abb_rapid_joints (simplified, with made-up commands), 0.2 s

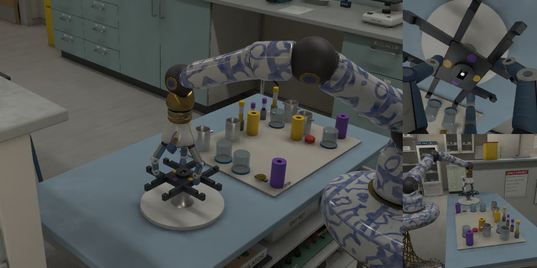R joints -64 53 -49 79 41 67 7, 508 321 95, 0 0 -100, 100 6 0, 85, tips 0 -56 146, 43 27 146, -38 24 146. Torso joints 527. Base. Camera -310 1124 764, 61 -66 -44, -72 -69 3
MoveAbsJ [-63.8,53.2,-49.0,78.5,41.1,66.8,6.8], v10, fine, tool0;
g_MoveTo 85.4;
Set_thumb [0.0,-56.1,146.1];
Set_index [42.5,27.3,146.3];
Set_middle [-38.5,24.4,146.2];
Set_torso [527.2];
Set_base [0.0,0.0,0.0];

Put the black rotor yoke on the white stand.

MoveAbsJ [-63.6,53.7,-48.5,78.7,41.4,66.2,6.6], v40, fine, tool0;
g_MoveTo 70.5;
Set_thumb [-1.0,-18.4,138.1];
Set_index [-1.5,4.9,129.3];
Set_middle [7.2,-1.1,123.2];
